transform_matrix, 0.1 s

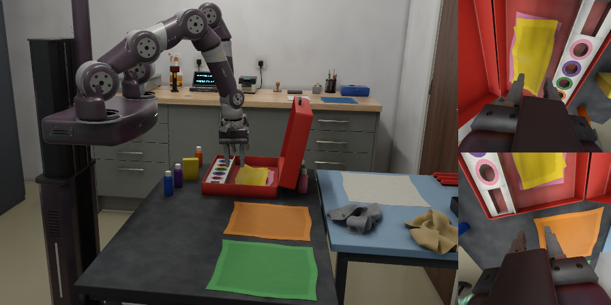R 430 51 137, 6 0 -100, 100 -1 6, 40. L 432 247 138, 24 4 -97, -97 2 -24, 42. Base. Camera 569 -1372 586, -11 95 -28, 99 12 1
right matrix: 0.014 0.998 0.060 0.430 1.000 -0.014 0.003 0.051 0.004 0.060 -0.998 0.137; gripper: 0.040
left matrix: -0.006 -0.970 0.245 0.432 -0.999 0.016 0.041 0.247 -0.044 -0.244 -0.969 0.138; gripper: 0.042
base: 0.000 0.000 0.000

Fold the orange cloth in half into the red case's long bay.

right matrix: 0.014 0.999 0.031 0.438 1.000 -0.014 -0.001 0.006 -0.001 0.031 -1.000 0.137; gripper: 0.045
left matrix: -0.006 -0.975 0.221 0.439 -1.000 0.009 0.011 0.202 -0.012 -0.220 -0.975 0.138; gripper: 0.045
